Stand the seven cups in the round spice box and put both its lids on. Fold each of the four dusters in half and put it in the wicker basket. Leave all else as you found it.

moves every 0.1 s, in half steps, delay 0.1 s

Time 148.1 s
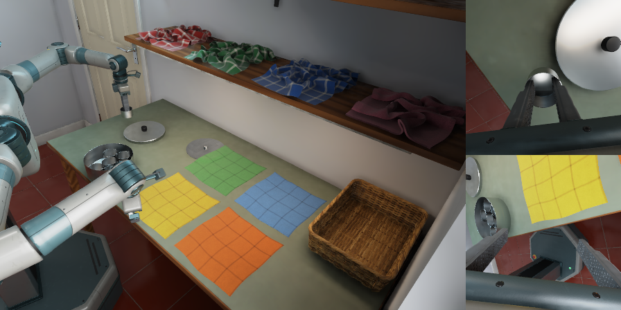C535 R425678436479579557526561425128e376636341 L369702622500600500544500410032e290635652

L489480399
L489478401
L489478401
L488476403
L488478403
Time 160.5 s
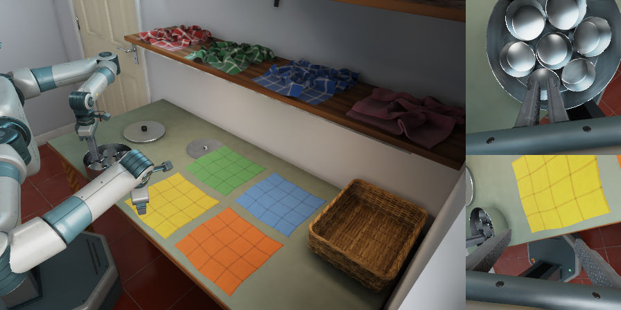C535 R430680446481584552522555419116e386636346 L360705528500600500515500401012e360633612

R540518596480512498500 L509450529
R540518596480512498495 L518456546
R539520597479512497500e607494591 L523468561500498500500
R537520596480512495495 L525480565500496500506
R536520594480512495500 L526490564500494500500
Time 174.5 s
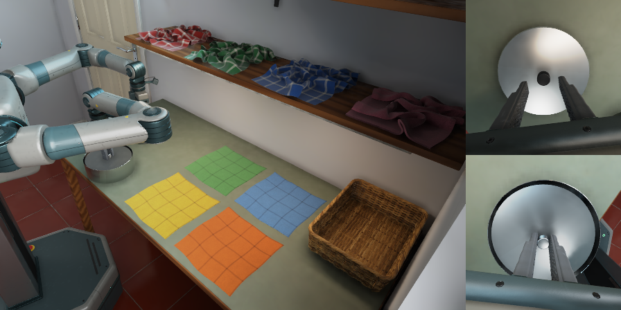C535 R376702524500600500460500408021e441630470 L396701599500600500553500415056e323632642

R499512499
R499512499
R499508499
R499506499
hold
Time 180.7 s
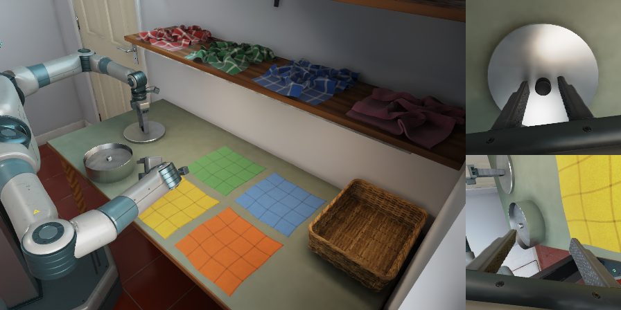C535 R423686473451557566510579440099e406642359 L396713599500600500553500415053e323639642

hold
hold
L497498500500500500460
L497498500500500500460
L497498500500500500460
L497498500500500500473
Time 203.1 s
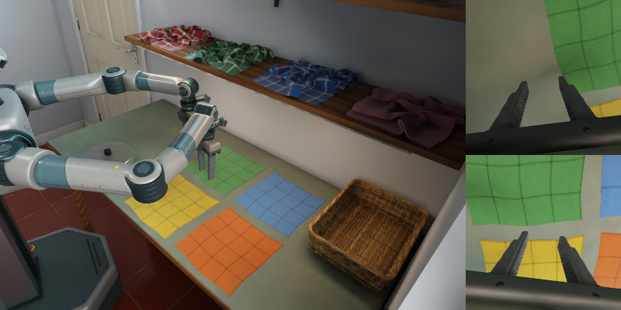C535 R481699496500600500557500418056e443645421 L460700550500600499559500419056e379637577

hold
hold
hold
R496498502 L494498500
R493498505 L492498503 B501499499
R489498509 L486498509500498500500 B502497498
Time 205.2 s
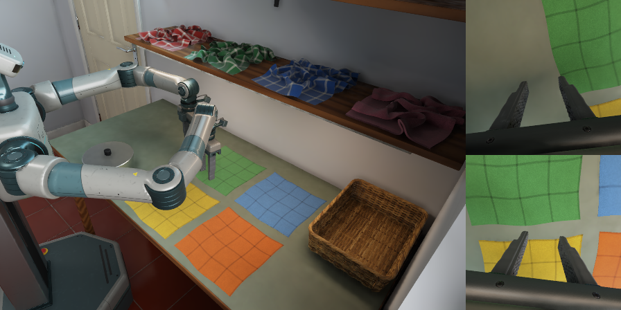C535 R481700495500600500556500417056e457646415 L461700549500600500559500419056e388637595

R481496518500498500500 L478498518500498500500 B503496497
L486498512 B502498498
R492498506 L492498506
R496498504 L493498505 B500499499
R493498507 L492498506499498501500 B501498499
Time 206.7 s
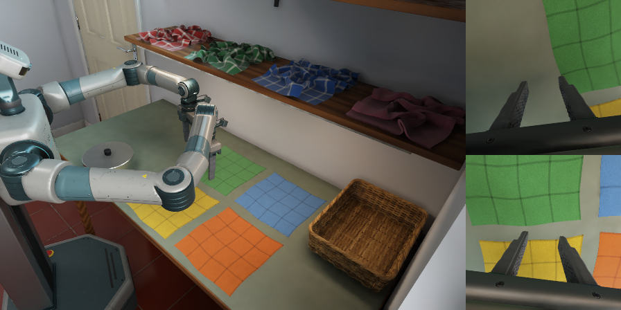C535 R481700495500600500556500417056e464646413 L460700550500600500559500419056e392637600

R473498530500496500500e501492525 L467498527500496500500 B506492494
R473498530e504494525 L467498527e475500528 B506492494
R472496531500498500500 L468498530500496500500e473498530 B506491494
R472494531500498500500 L466494529e473494530 B507491493
R472500528500496500500 L466498529e473504530 B507491493
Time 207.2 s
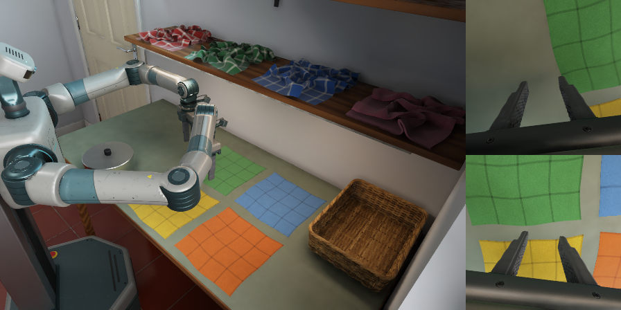C535 R481699495500600500556500417056e467645412 L460700550500600499559500419056e393637603

R473500530 L466500529500498500500 B506491494
R472498531500496500500 L467500527500496500500 B506491495
R473496530 L466498526 B506492494
R476498527 L469498526 B506492494
R477500525500498500500 L470498524501498501500 B505493495
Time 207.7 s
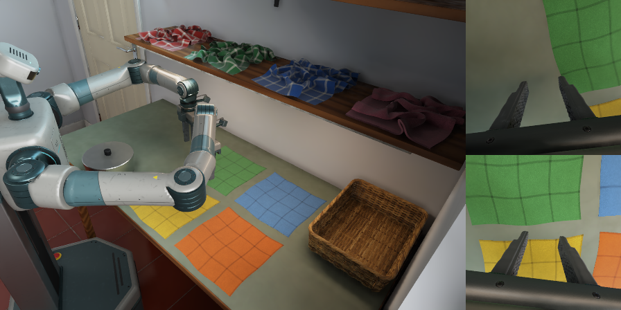C535 R481699495500600500557500418056e471645412 L460700550500600500559499419056e395637605

R476498524 L473498521 B505493496
R478498521500496500500 L474496520500498500500 B505494495
R480496519 L478498518 B504494496
R484498518 L481498515499498501500 B503495496
R484498515 L482498514 B503496497
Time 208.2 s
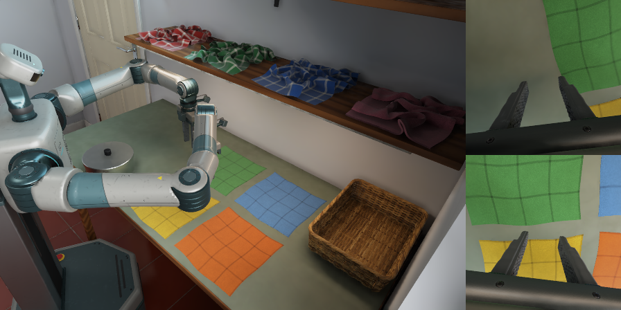C535 R481700495500600499557500418056e474645412 L460700550500600500559500419056e396637606

R486498512 L485498511500498500500 B503497498
R491498510501498499500 L489498509 B502497498
R493498507 L492498506
L493498502
hold
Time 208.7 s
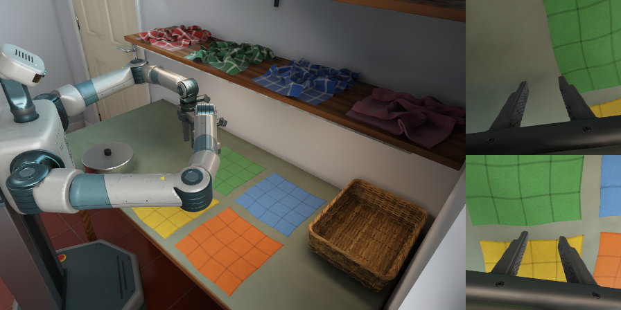C535 R481700496500600500557500418056e476645412 L460700550500600500559500419056e396638607

R496498502 L496498502 B501499500
L496498502
R496500502 L496498502
L494498503500498500500 B501499499
R493498505 L493498505
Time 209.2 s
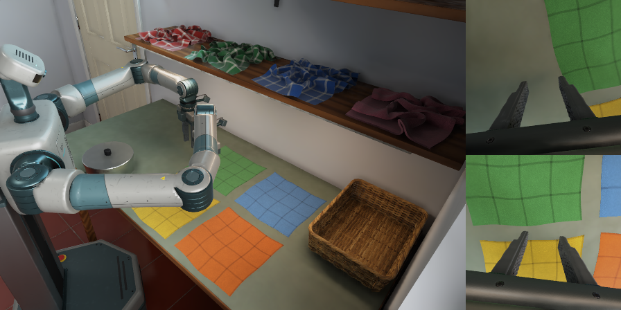C535 R481700496500600500557500418056e476645412 L460700550500600500559500419056e396638607

R493498505 L493498505 B501498498
R492498506 L492498503 B501498498
R492498506500498500500 L490498505 B502497498
R492498506 L489498506 B502497498
R490498508 L489498509 B502497498
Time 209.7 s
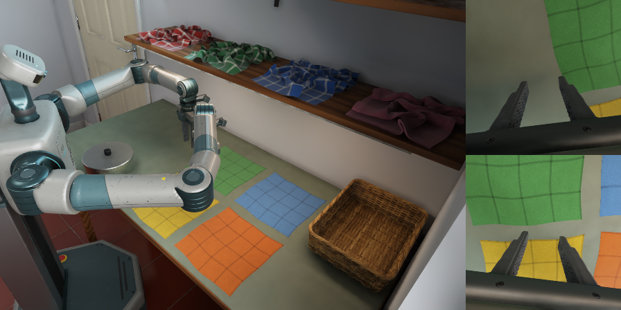C535 R481700496500600500556500417056e477645412 L460700550500600500559500419056e397638607

R489498509 L486498509500498500500 B502497498
R488498511 L486498509 B503497498
R489498512500498500500 L486498509 B503497498
R489498512 L486498509 B503496497
R486498512 L484498512 B503496497
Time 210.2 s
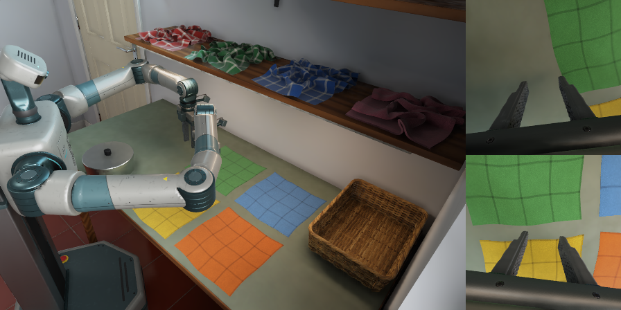C535 R481700496500600500557500418056e478644412 L460700550500600499559500420056e397638607

R486498512 L484498512500498500500 B503496497
R499498499 L499498499500500500500 B500500500
hold
hold
hold
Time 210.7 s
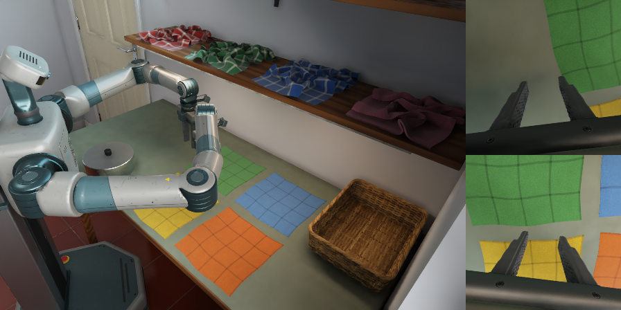C535 R481700496500600500557500418056e479644412 L460700550500600499559500419056e397638608

hold
hold
hold
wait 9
R497498500 L497498500
R496498502 L496498502 B501499499
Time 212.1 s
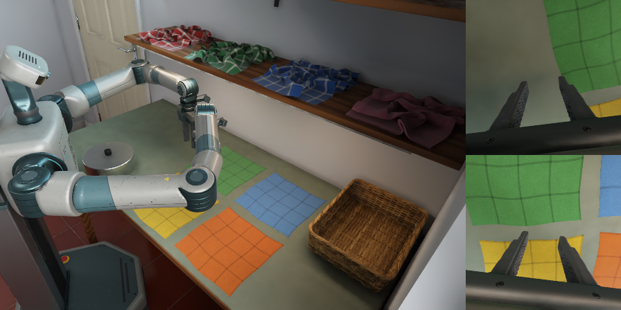C535 R481700495500600500557500418056e479644412 L460700550500600499559500419056e397638607

R492498506 L492498506 B501497499
R492498509 L490498508 B502496499
R489498512500498500500 L488498511 B502495498
R485498516 L484498515500498500500 B503494497
R484500521 L480498519 B503493497
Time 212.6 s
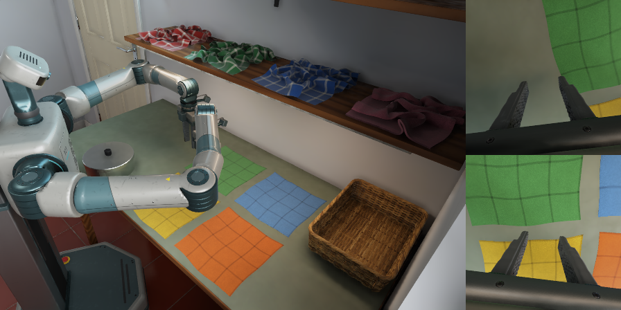C535 R481699495500600500556499417056e480644412 L460700550500600499559499419056e398638607

R481498524 L477498522 B504491497
R480498525500498500500 L476498524500498500500 B504490496
R477498528 L475498528 B505490496
R476498530 L472498528 B505489495
R473498535500498500500 L469498534500498500500 B505488495
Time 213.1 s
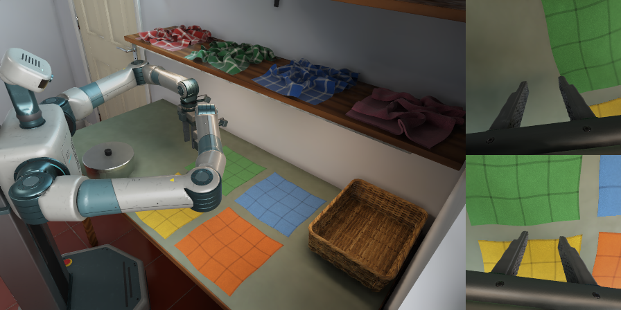C535 R482699495500600499556499417056e482644411 L460700550500600499559499419056e397639607

R472498537500496500500 L466498534500496500500 B505487495
R471498538 L465496536 B506487494
R468498541503496500500 L464498537501496501500 B507486494
R468500541 L464498540 B507485494
R467500543 L462498542501496501500 B507485494
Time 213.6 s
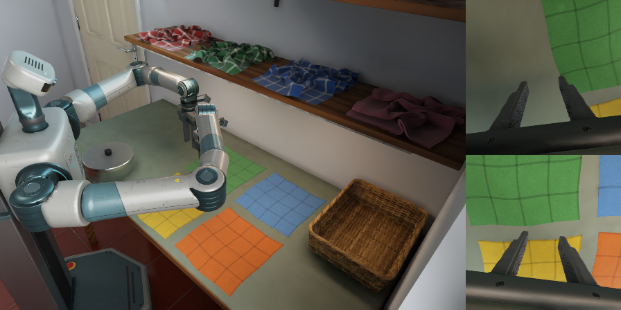C535 R482699495500600499556499417056e486644412 L461700550500600499559499419056e397640606

R465498544500496500500 L460496542 B507485494
R464496546 L458498543500496500500e447502525 B507484494
R466498547500496500500 L457498545e445502525 B507484493
R465498544 L458498543500496500500e447502523 B507484493
R465498544500496500500 L460496542e449504521 B507484493
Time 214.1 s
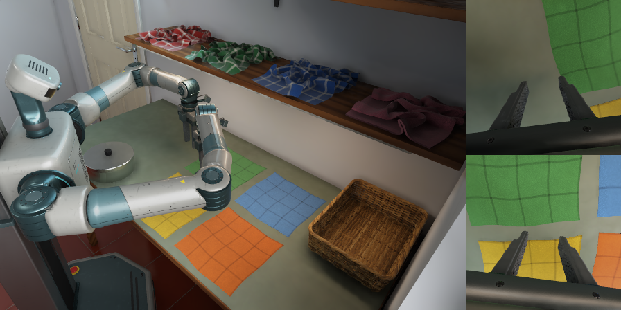C535 R482699495500600499556499417056e489644412 L461700550500600499559499419056e395640603

R464498546 L460498542e446502521 B507484494
R467498546500496500500 L460498542500496500500 B506485494
R467498546 L461498543 B506485494
R467498543501496499500 L461496540 B506486494
R469498540 L464496537501498501500 B507486494
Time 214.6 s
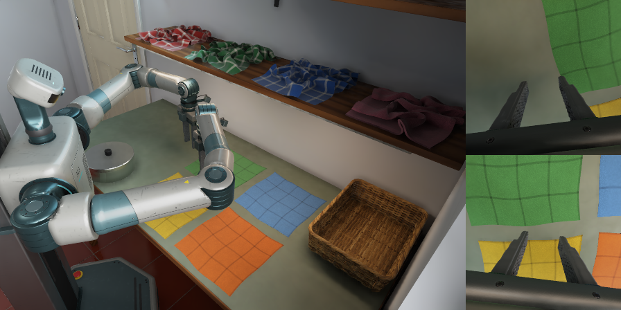C535 R482699495500600499556499417056e491643412 L460700550500600499559499419056e392641600

R471498538 L465498536501496501500 B506487494
R472498537501498501500 L468498536 B506487495
R472498534 L468498533 B505488496
R473498533500496500500 L469498531500498500500 B505489496
R476498530 L472498528 B504490496
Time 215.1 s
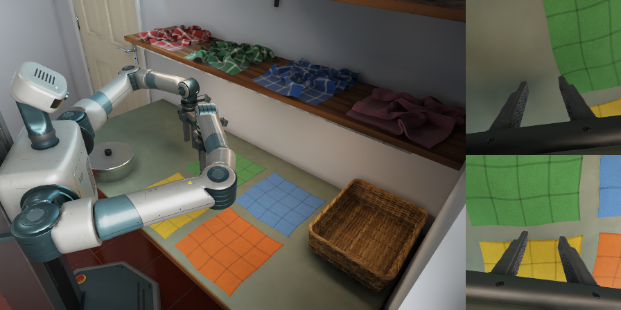C535 R482700496500600499556500417056e493643412 L460700550500600499559500419056e390642596

R479498527 L474498525500498500500 B504491496
R481498524 L477498522 B504492496
R484498521503498500500 L481496518500498500500 B504493497
R487498518 L485498516 B503494498
R488498513 L486498512 B502495498
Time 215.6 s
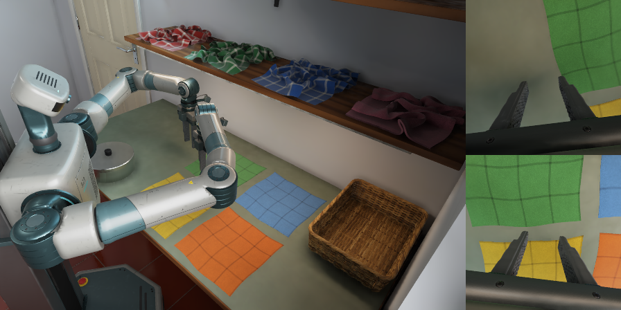C535 R482700496500600500557499418056e493642413 L460700550500600499559499419056e388643593

R489498509 L489498509 B501497498
R492498506 B501498499
L494498503
hold
hold
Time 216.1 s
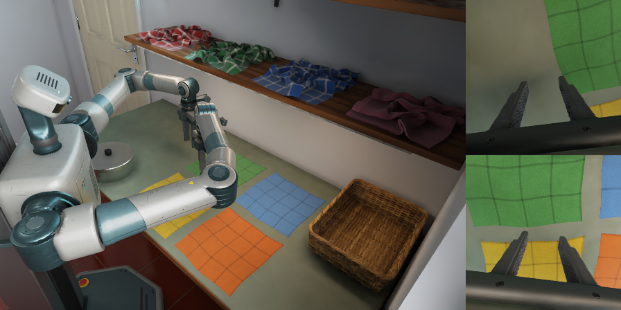C535 R481700496500600500557500418056e493642413 L460700551500600499559499419056e387643592

hold
R497500500500498500500 L512498505500498500500
R499502504 L527500511
R499506510500496500500 L551504521500494500500
R499508513500494500500 L566506525501492499500
R498510514500492500500 L575506524503492500500
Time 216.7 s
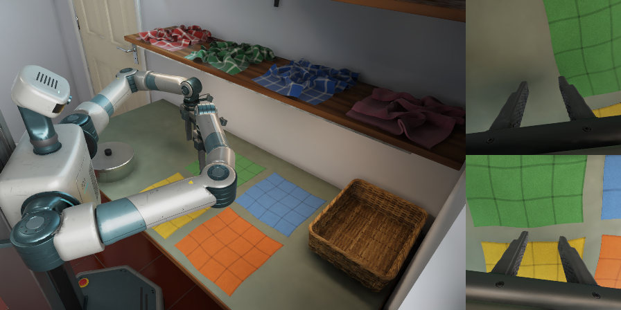C535 R481700497500600500558500418056e493643414 L464700553499600499560499420056e389643592

R497510516500492500500 L578506522503492500500
R497510516500492500500 L576506515503492500500
R497510516501492499500 L574506508501492499500
R497510516501490499500 L572506501501492499500e561498480
R497508516501490499500 L569508495501492499500e560498479
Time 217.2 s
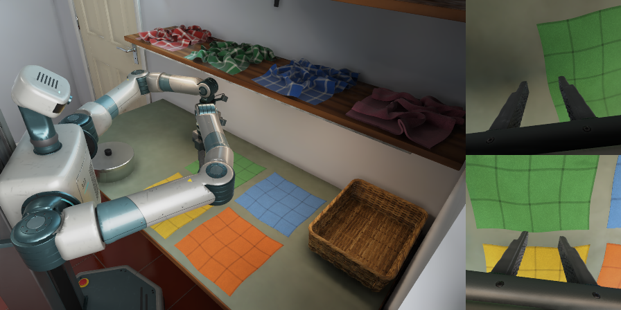C535 R481702501500600500562500421056e491644417 L479702557499600499564500424056e403644589

R498508517500492500500 L570508491501494499500e562500476
R498510517500492500500 L572510486501494499500e566500471
R498510517501492501500 L575508479501494499500
R498508514501492501500 L577508475501494499500
R497506516500492500500 L576508469501494499500
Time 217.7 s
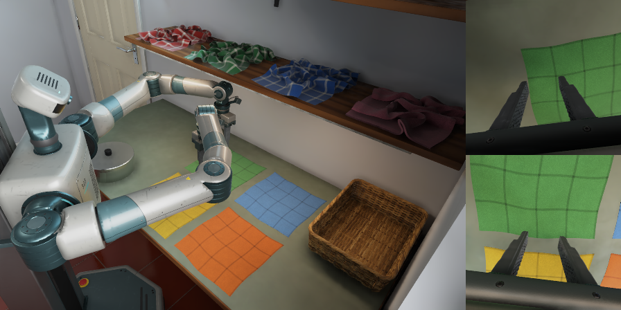C535 R481706505500600500567500426056e489646421 L496705556499600499569500427056e416643583

R497508516500492500500 L575510465501494499500
R497510516501492499500 L569510462501494499500
R498508511501494499500 L560510463
R498506509 L546506466500496497500
R497502506500496500500 L533504473
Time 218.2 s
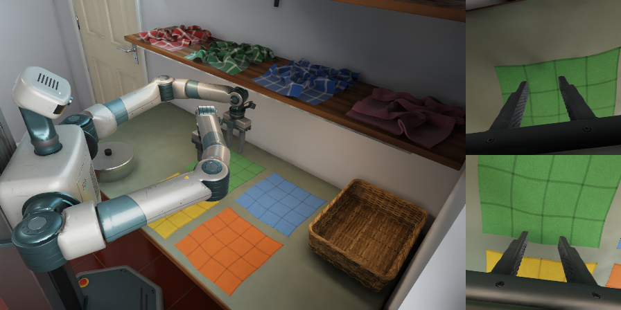C535 R480708509500600500572500430056e488647424 L512707549499600500572501430056e431644575

L518500484
hold
L501498496
hold
hold
hold
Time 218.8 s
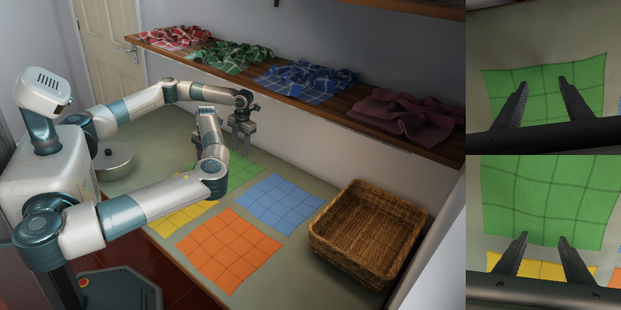C535 R480708510500600500573500431056e487647425 L516708546500600500573500431056e435645572

hold
R500498494 L498496496
hold
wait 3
R499502499 L499502499
R499508499 L499508499
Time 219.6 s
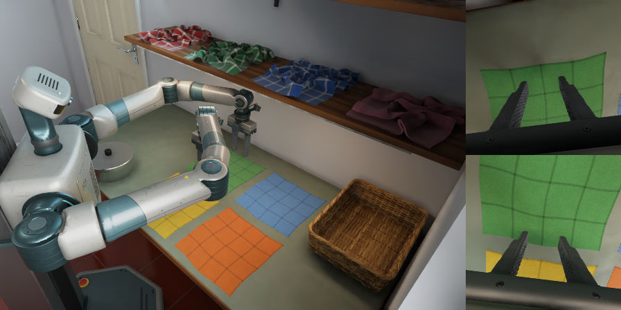C535 R481708509500600500573500431056e487647425 L517708545500600500573500431056e435645572

R500516500 L499516499
R499520501 L499520499
R499524501 L499522499501500501500
R499524501 L499524499
R500522500 L499522499
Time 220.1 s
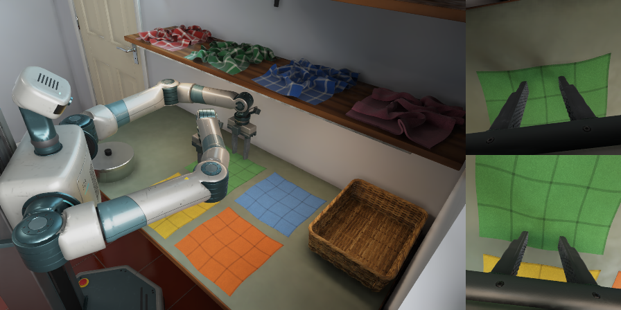C535 R481712510500600500573500431056e487649425 L517712546500600500573500431056e435647572

R500520500 L497520497
R500516500 L497514497
R500510500 L497510497
R499504499 L499504499
hold
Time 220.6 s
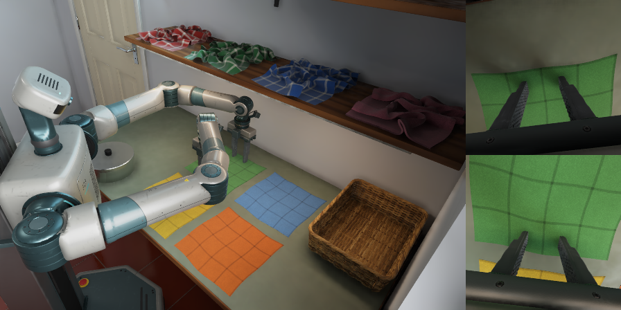C535 R481716510500600500573500431056e487652425 L516716546499600500573500431056e436649572

hold
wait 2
R499500499 L499500499
R499504499 L499502499
R499506499 L499504499
R499506499 L499506499
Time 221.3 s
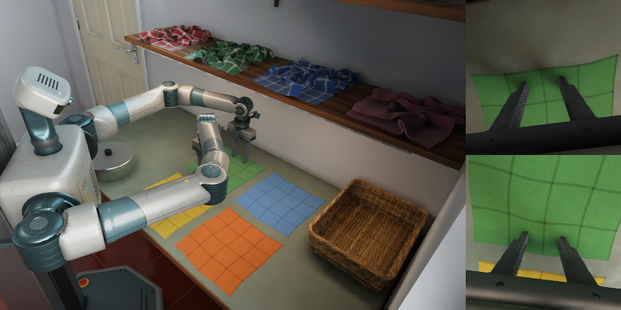C535 R481717511500600500573500431056e487652425 L516717546500600500573500431056e436649572

R499506499
hold
hold
R499504499500500500493 L499506499500500500493
hold
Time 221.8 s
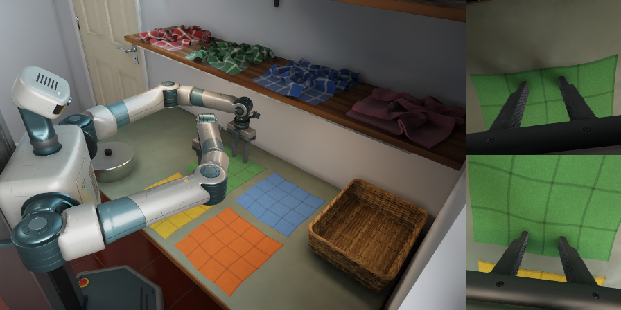C535 R481717511500600500573500431055e486652426 L516717546500600500573500431054e436649572

hold
L499504499
R500504497500500500494 L499504499501500501494
hold
R500504497501500499493 L499504499500500500493
hold
